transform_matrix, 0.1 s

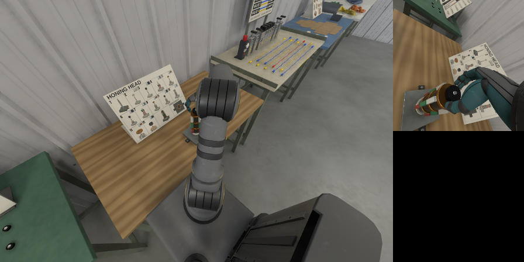R 363 -268 207, 1 0 -100, 74 68 0, 42, tips 13 12 104, 20 66 105, 6 67 105. Base. Camera -9 104 720, 42 -43 -80, -72 -70 0
matrix: -0.676 0.737 0.008 0.363 0.737 0.676 -0.005 -0.268 -0.009 0.003 -1.000 0.207; gripper: 0.042; thumb: 0.013 0.012 0.104; index: 0.020 0.066 0.105; middle: 0.006 0.067 0.105
base: 0.000 0.000 0.000

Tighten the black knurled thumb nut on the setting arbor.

matrix: -0.977 0.212 0.001 0.362 0.212 0.977 0.005 -0.267 0.000 0.005 -1.000 0.206
